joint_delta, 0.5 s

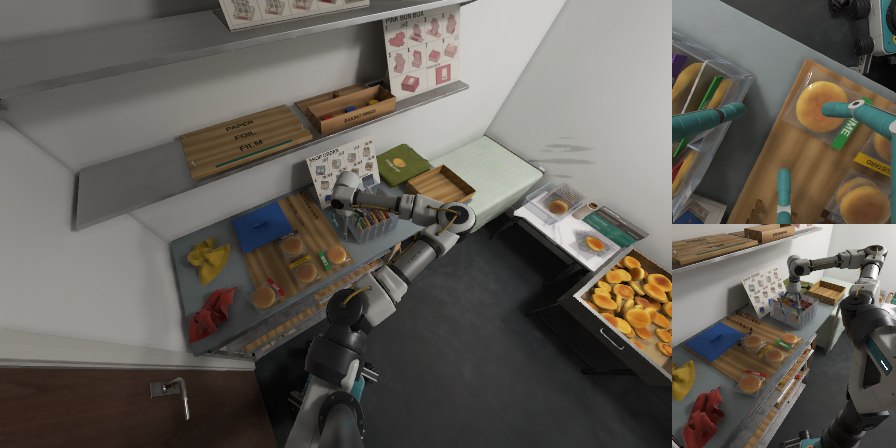R joints 68 128 -74 129 101 -82 -45, 177 -606 167, -4 3 -100, 67 74 -1, 89, tips 0 -51 199, 44 25 200, -44 25 200. Torso joints 391. Base. Head -68 56. Camera 13 -78 1054, 21 -51 -83, -93 -37 0

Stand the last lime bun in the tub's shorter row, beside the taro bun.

R464397449600407570688501t500501500i500500500m500500500 B500500500 E501500
